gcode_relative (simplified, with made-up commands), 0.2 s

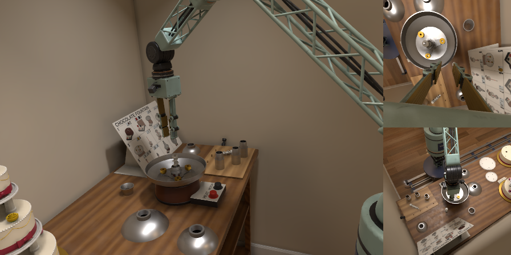R 832 -341 237, -2 1 -100, 93 -37 -2, 39. Camera 286 709 665, 37 -87 -33, -93 -36 -7

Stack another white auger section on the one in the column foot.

G91 G1 X15.1 Y-25.0 Z-29.8 A0.0 B0.2 C8.1 S39.5
